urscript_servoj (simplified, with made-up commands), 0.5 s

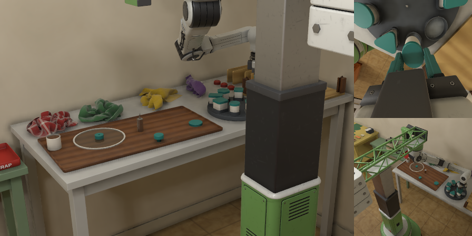R joints 17 56 77 82 -55 -96 -140, 570 -452 125, 0 0 -100, 73 -68 0, 47. Torso joints 578. Base. Camera -1069 923 810, 80 -47 -37, -51 -86 -3
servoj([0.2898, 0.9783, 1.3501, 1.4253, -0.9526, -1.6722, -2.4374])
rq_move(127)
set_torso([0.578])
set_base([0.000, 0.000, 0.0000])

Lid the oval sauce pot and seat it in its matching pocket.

servoj([0.3058, 0.9540, 1.3534, 1.3801, -0.9246, -1.6306, -2.4161])
rq_move(157)
set_base([0.000, 0.000, -0.0002])
